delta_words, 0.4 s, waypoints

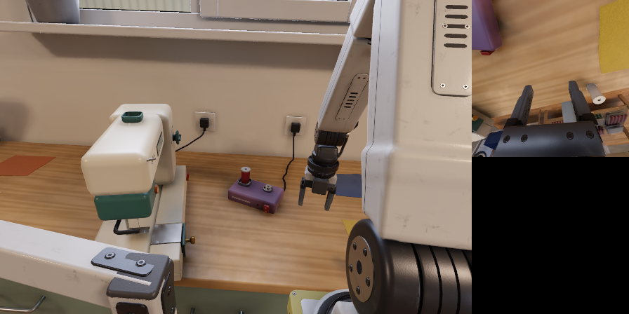R 212 380 500, 0 100 0, 97 0 -26, 54. Camera 1348, 2 46 89, 100 -3 0

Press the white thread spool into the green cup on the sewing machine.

R right 76 down 6 near 114 cw 14
